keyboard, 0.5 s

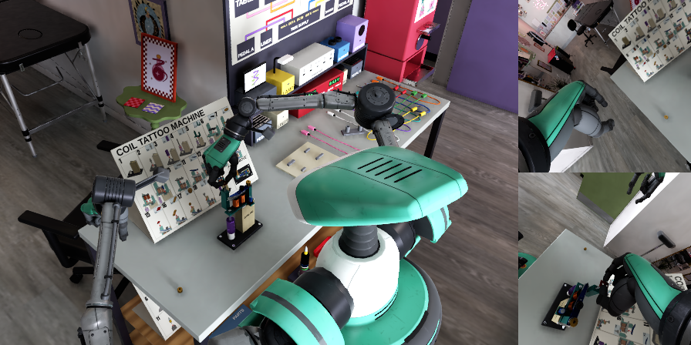R -99 846 949, -1 100 -3, -72 -3 -69, 3, tips 18 33 106, 19 58 108, 6 44 65, -10 42 58, -22 41 53. L -308 751 695, 0 100 -1, 61 -1 -79, 17, tips 15 -25 124, 15 -69 126, 7 -44 74, -10 -40 66, -21 -39 59. Base. Camera 1950, 0 65 76, 100 0 0

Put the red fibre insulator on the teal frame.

R> a1 f2 x3
